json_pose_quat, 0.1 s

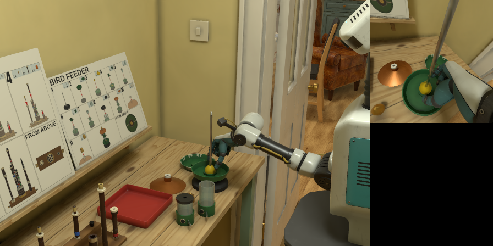R 569 -434 852, 29 30 -91, 72 -70 0, 36, tips 15 11 124, 14 82 125, 6 43 73, -10 42 63, -22 40 57. Base. Camera -52 1034 1623, 42 -83 -36, -89 -45 0
{"arm": {"position": [0.569, -0.434, 0.852], "rotation": [0.084, -0.900, -0.379, -0.197], "gripper": 0.036, "thumb": [0.015, 0.011, 0.124], "index": [0.014, 0.082, 0.125], "middle": [0.006, 0.043, 0.073], "ring": [-0.010, 0.042, 0.063], "little": [-0.022, 0.040, 0.057]}, "base": [0.000, 0.000, 0.000]}

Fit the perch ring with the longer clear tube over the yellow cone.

{"arm": {"position": [0.561, -0.440, 0.869], "rotation": [0.085, -0.899, -0.381, -0.199], "gripper": 0.037, "middle": [0.006, 0.043, 0.074], "ring": [-0.010, 0.042, 0.064], "little": [-0.021, 0.040, 0.059]}}
